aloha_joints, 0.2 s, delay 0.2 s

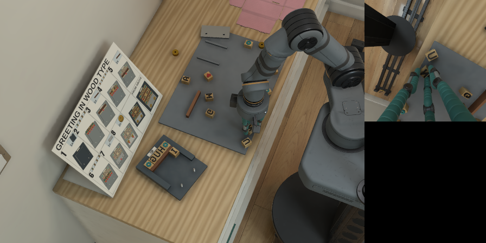R joints 63 -99 28 132 -6 23 50, 358 24 35, 0 0 -100, 34 94 0, 27. Torso joints 724. Base. Camera 142 825 1644, 24 -40 -88, -91 -41 -6
[1.099, -1.725, 0.492, 2.300, -0.104, 0.406, 0.869, 0.21, 0.724, 0.000, 0.000, 0.000]

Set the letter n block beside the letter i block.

[1.084, -1.711, 0.429, 2.304, -0.122, 0.474, 0.853, 0.16, 0.724, 0.000, 0.000, 0.000]
